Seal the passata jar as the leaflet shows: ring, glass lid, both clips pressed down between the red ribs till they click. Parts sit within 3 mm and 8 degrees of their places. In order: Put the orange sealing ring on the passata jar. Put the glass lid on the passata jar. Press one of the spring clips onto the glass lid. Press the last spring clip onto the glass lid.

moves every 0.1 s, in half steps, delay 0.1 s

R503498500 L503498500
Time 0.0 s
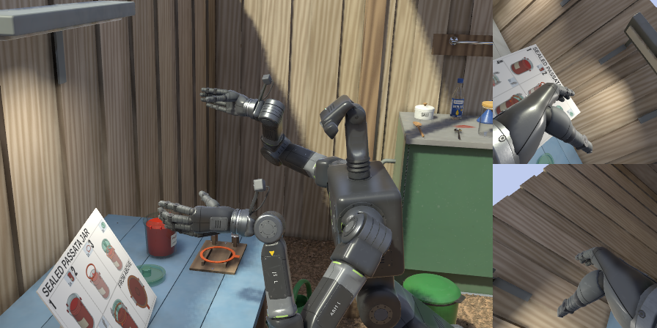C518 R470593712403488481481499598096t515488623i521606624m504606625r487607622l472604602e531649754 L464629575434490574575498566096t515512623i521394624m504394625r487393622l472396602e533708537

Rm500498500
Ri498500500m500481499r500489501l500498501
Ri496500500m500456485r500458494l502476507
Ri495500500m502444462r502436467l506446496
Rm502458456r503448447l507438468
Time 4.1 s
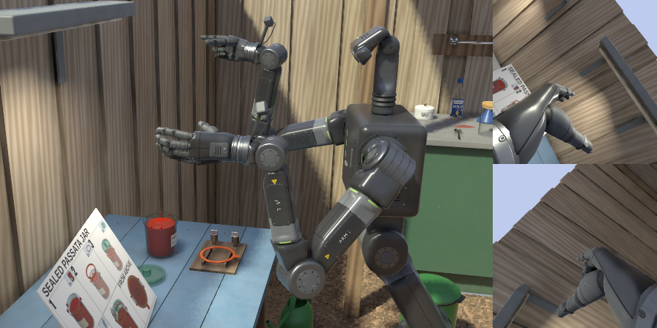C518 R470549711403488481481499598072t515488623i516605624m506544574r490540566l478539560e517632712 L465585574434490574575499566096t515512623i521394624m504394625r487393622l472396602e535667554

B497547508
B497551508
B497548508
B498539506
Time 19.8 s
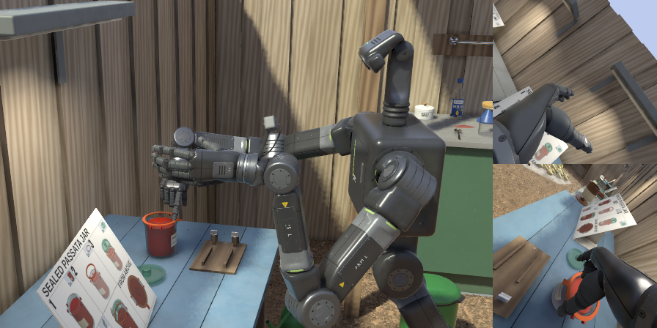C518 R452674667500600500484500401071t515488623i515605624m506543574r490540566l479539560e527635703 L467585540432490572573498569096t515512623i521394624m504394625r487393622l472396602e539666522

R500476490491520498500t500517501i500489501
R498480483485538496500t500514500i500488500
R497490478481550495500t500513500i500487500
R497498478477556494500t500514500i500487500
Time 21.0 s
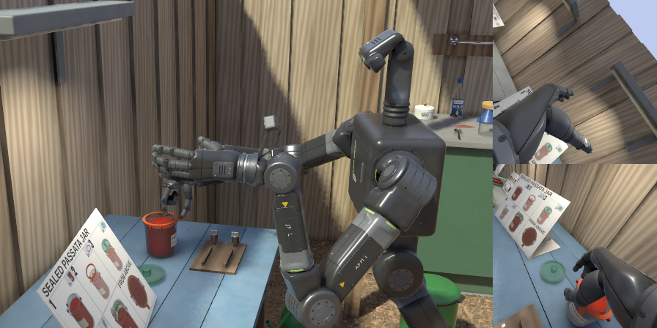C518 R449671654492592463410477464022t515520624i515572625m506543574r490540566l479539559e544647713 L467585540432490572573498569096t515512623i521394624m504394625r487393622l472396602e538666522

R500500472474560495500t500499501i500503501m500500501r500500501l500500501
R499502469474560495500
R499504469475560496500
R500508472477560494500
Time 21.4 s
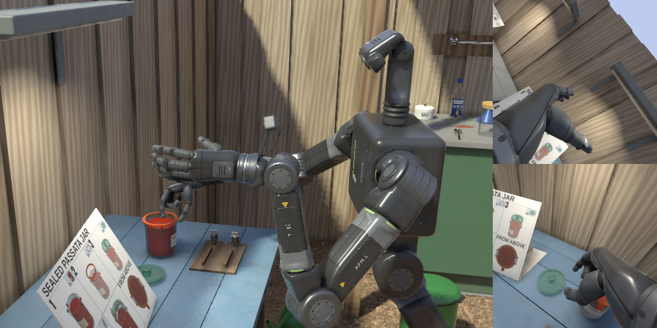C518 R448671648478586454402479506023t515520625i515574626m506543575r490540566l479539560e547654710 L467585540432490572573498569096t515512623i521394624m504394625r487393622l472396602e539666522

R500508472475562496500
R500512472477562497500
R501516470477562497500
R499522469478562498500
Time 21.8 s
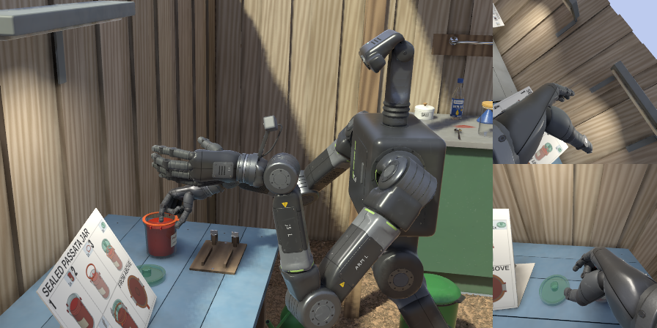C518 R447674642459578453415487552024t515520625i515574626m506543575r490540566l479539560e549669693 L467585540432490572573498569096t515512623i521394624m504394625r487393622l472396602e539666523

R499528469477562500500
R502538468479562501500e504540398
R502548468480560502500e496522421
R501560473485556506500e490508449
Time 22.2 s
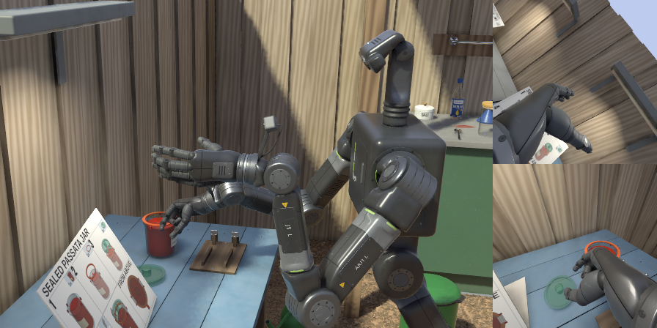C518 R446680636441571462443497582024t515520625i515574626m506543575r490540566l479539560e550677675 L467585540431490572573498569096t515512623i521394624m504394625r487393622l472396602e538666523

R500566477490548510500e486500466
R502558484494536508500e487498477
R503542490495524506500e492500478
R501520496498514503500
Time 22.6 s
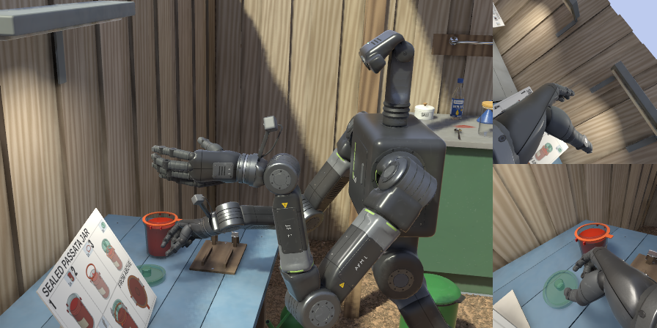C518 R446691633429566475467500594024t515520625i515574626m506543575r490540566l479539560e548677669 L467585540431490572573498569096t515512623i521394624m504394625r487393622l472396602e538666522

hold
hold
hold
hold
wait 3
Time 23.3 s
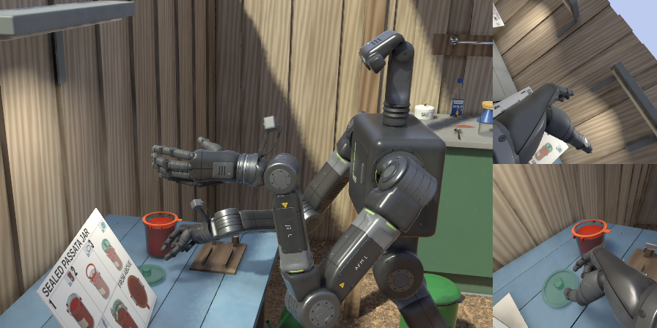C518 R446693633428566477469500595024t515520625i515574626m506543575r490540566l479539560e548677668 L467585540432490572573498569096t515512623i521394624m504394625r487393622l472396602e538666522

hold
R502498504
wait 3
R485508496
R466520491
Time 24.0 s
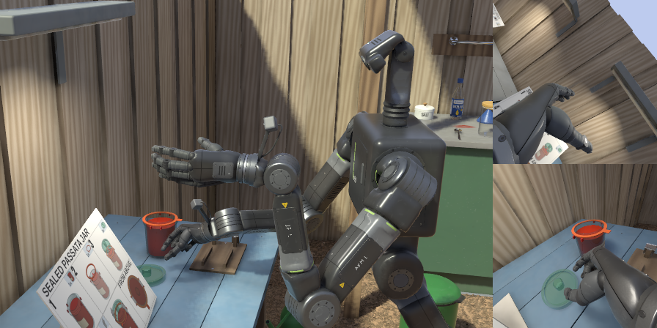C518 R446693633428566477469500595024t515520625i515574626m506543575r490540566l479539560e548677668 L467585540432490572573498569096t515512623i521394624m504394625r487393622l472396602e538666522

R450528489
R447532489
R456532491
R471530492
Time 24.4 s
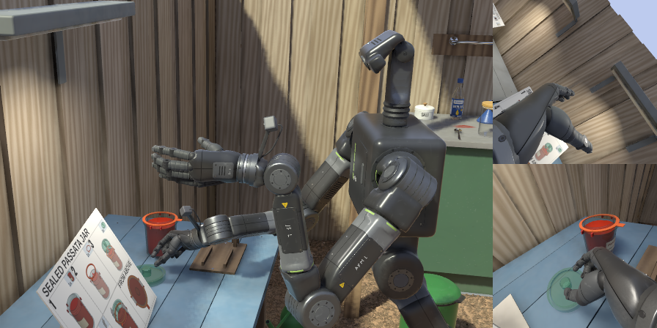C518 R437698631428566477469500595024t515520625i515574626m506543575r490540566l479539560e543674663 L467585540431490572573498569096t515512623i521394624m504394625r487393622l472396602e538666522

R485528496
R493524499
R499514502
hold
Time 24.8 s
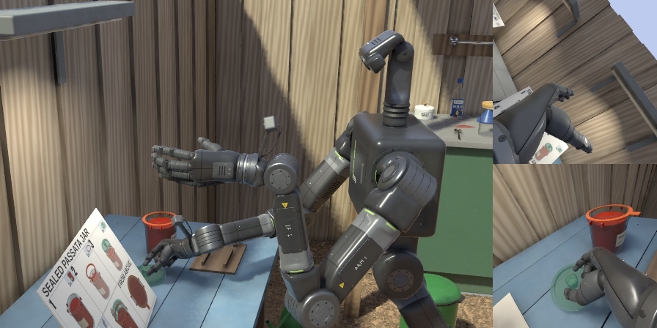C518 R432704629428566477469500595024t515520625i515574626m506543575r490540566l479539560e541673659 L467585540432490572573498569096t515512623i521394624m504394625r487393622l472396602e538666522

R502498501
Rt500504500i500497500
Rt500506500i500494500
Rt500506500
Rt500505500i500494500
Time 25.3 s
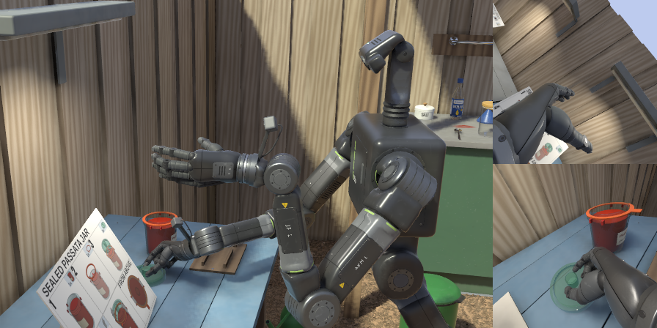C518 R432705629428566477469500595018t515524625i515571626m506543575r490540566l479539560e541673659 L467585540432490572573498569096t515512623i521394624m504394625r487393622l472396602e538666522

Rt500505500i500494500
Rt500502500i500494500
Rt500500499i500494500
Rt500507498i500493498m500500499r500500499l500500499
Rt501514496i502488496m500500497r500500497l500500497
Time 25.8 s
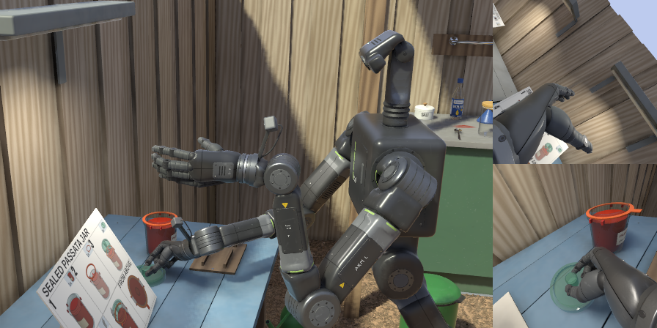C518 R432705629428566477469500595013t515526625i515565626m506543575r490540566l479539560e541673659 L467585540432490572573498569096t515512623i521394624m504394625r487393622l472396602e538666522

Rt502520495i503484494l501500497
Rm500500497r500500497
Rt501519495m500500497r500500497l501501497
Rm500500497r500500497
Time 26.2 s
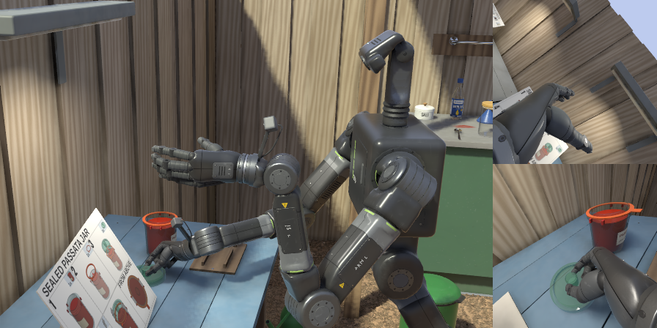C518 R432705629428566477469500595011t515528624i516564626m507544571r490540563l479539556e541673659 L467585540432490572573498569096t515512623i521394624m504394625r487393622l472396602e538666522

Ri502483494m500500497r500500497
Rm500500497r500500497l500500498
hold
R502482501m500500497r500501497l500500498e495496509
R502456501e493494512
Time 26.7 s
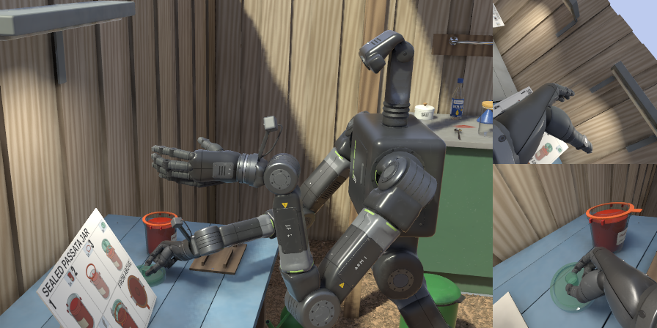C518 R432704629428566477469500595011t515528624i515564625m507544567r490540559l479540553e540672659 L467585540432490572573498569096t515512623i521394624m504394625r487393622l472396602e538666522

R501418506t502518495m500500497l500501498e489490517
R501384511e485486519
R501366524m500501498r499501499e479480527
R503364538e476476530
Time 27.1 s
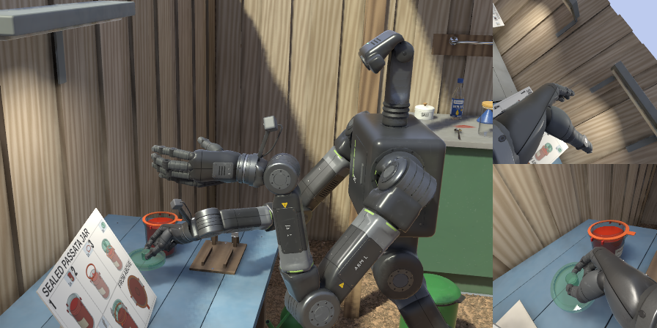C518 R432685631428566477469500595011t514528624i515564625m507544564r490541557l478541551e537670663 L467585540432490572573498569096t515512623i521394624m504394625r487393622l472396602e538666522

R503368554e474470543
R504378572t503518495r500502499l500501500e475464557
R505400593e485470570
R505432616e504480579
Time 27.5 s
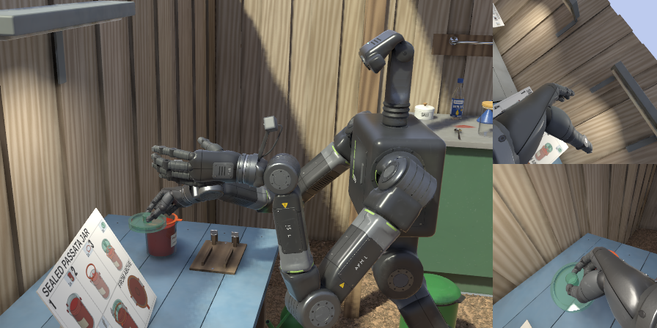C518 R432664642428566477469500595011t515528624i515564625m507545563r490542556l478542551e534666670 L467585540432490572573498569096t515512623i521394624m504394625r487393622l472396602e538666522

R505468632e523492584
R505496639e537496585
R507516630e542498579
R508522616e543498568
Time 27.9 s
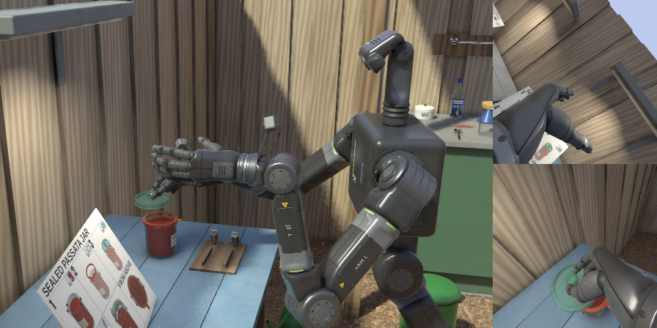C518 R433660670428566477469500595011t515528624i515564625m507545563r490543556l478542551e539663690 L467585540432490572573498569096t515512623i521394624m504394625r487393622l472396602e538666522

R507522595e536498551
R503514567e525498535
R503508538
hold
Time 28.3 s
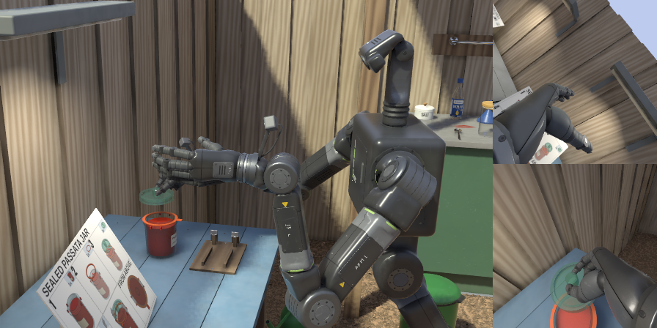C518 R433664684428566477469500595011t515528624i515564625m507545563r490543556l478542551e544662698 L467585540432490572573498569096t515512623i521394624m504394625r487393622l472396602e538666522

R503498502
hold
hold
R503498500
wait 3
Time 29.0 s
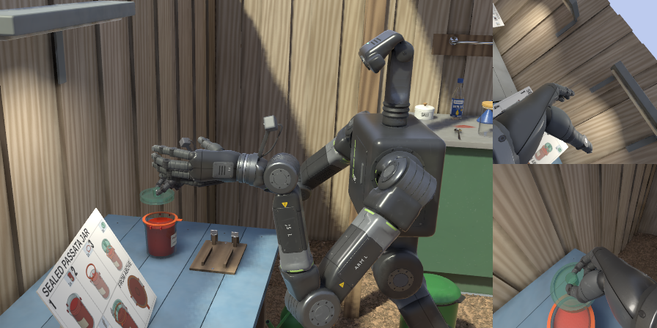C518 R433664685428566477469500595011t515528624i515564625m507545563r490543556l478542551e544662698 L467585540432490572573498569096t515512623i521394624m504394625r487393622l472396602e538666522

hold
hold
R502496497
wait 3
R508504473
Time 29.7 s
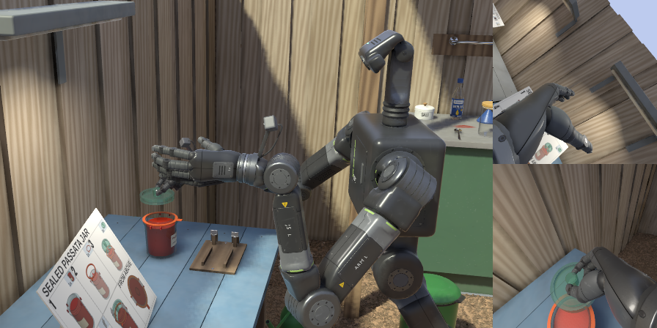C518 R433664685428566477469500595011t515528624i515564625m507545563r490543556l478542551e544662698 L467585540432490572573498569096t515512623i521394624m504394625r487393622l472396602e538666522

R517514447499500502500
R522524431
R521524435
R514528453e506516479
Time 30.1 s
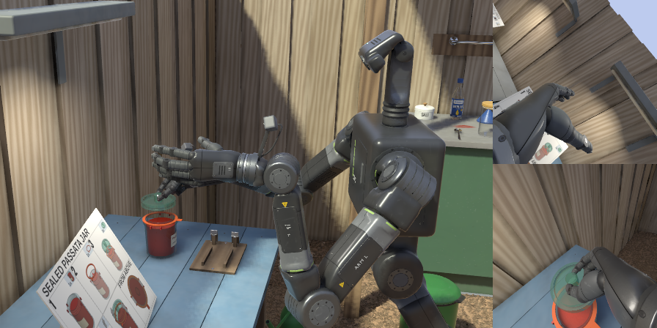C518 R435667677428565477469500595011t515528624i515564625m507545563r490543556l478542551e545666694 L467585540432490572573498569096t515512623i521394624m504394625r487393622l472396602e538666522

R508528473
R503530492
R504528498
R504516501
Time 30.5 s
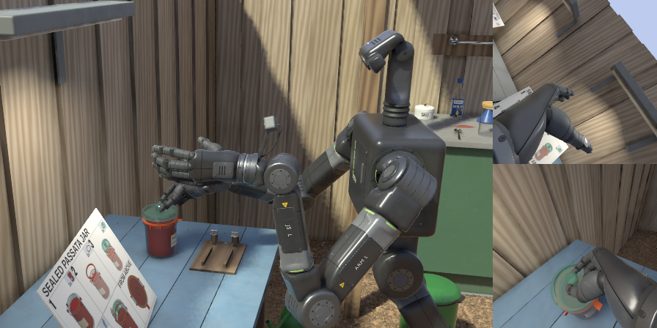C518 R437673670428565477469500595011t515528624i515564625m507545563r490543556l478542551e546668691 L467585540432490572573498569096t515512623i521394624m504394625r487393622l472396602e538666522

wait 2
Rt502513496i502487496
Rt501504499i501495499
Rt500499500i500501500
Rt500499500i500501500
Rt500498500i500501500
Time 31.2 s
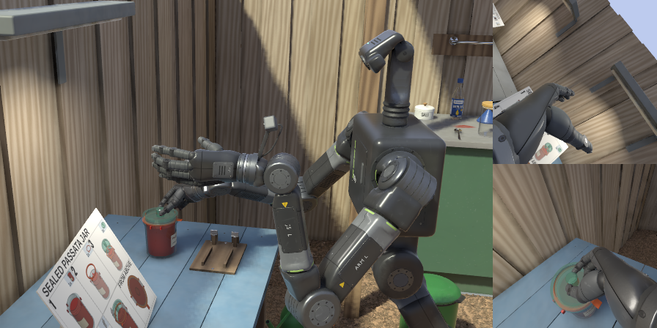C518 R437675670428565477469500595014t515527624i515567626m507545563r490543556l478542551e547669690 L467585540432490572573498569096t515512623i521394624m504394625r487393622l472396602e538666522

Rt500498500i500502500
Rt500496500i500504500m500500502r500499501l500499501
Rm500499506r500500503l500500503
Rm500498507r500499505l500499504
Rm500499507r500497505l501498506
R502494501m499500505r500498505
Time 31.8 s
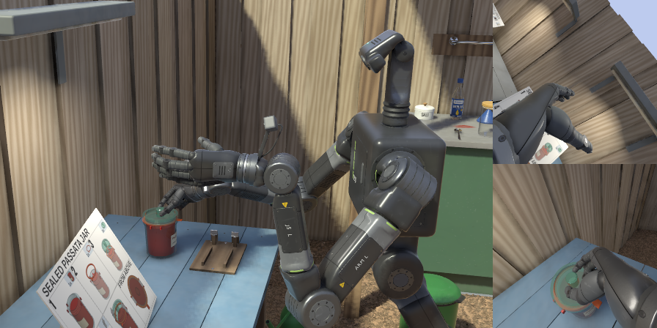C518 R437675670428565477469500595019t515523624i515571626m507543569r490542560l478541554e547669690 L467585540432490572573498569096t515512623i521394624m504394625r487393622l472396602e538666522

R503474500m500500502r500499504l500499502
R513452500500502500500m500500502l500500502
R551448497500510500500m500501502r500500502e507500508
R594462498500520500500r500500502e531516509
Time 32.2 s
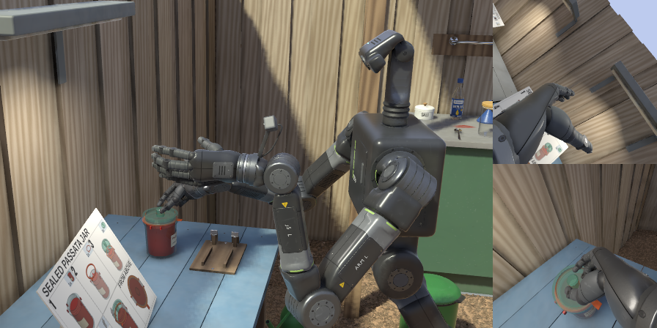C518 R438671670428565477470500595019t515523624i515571626m507543572r490540564l478540558e546668691 L467585540432490572573498569096t515512623i521394624m504394625r487393622l472396602e538666522

R622482497500526500500e547528504
R631494496501528498500l501499501e554532499
R633502496501530498500e555532495
R632510495501530498500e558534485
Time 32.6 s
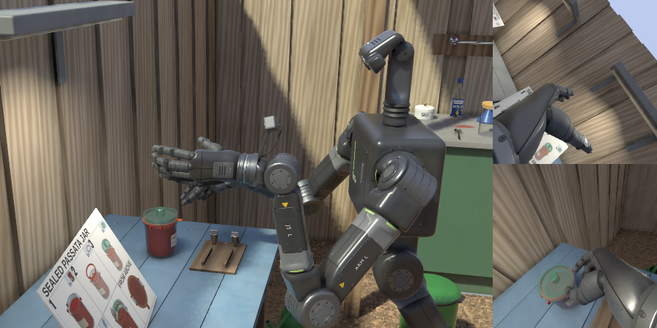C518 R459666670425565488485500599020t515522624i515571626m506544574r490540566l478539559e554673692 L467585540432490572573498569096t515512623i521394624m504394625r487393622l472396602e538666522

R629520495501532498500e576550456
R626532495501532498500e597562419
R619550495501534498500e620562394
R612566497501534498500e622546410
